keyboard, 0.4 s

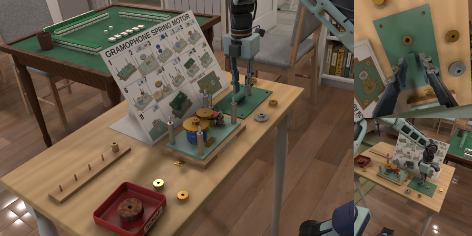R 161 560 1052, 1 100 1, 79 -1 -62, 30. Camera 611, -5 53 85, 100 10 0

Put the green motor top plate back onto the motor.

> a1 f5 w1
